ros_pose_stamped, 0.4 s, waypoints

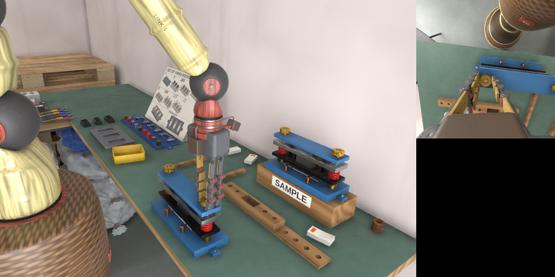R 444 -75 149, 0 -1 -100, -44 90 -1, 31. Base. Camera 248 -696 570, 28 88 -38, 96 -29 2
pose: {position: {x: 0.4442, y: -0.0755, z: 0.1487}, orientation: {x: -0.228, y: 0.974, z: -0.004, w: 0.001}}
gripper: {position: 0.0306}
base: {forward: 0.0000, left: 0.0000, turn_left: 0.000}

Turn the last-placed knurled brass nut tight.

pose: {position: {x: 0.4432, y: -0.0757, z: 0.1492}, orientation: {x: -0.114, y: 0.994, z: -0.003, w: -0.001}}
gripper: {position: 0.0191}
base: {forward: -0.0004, left: 0.0005, turn_left: 0.000}
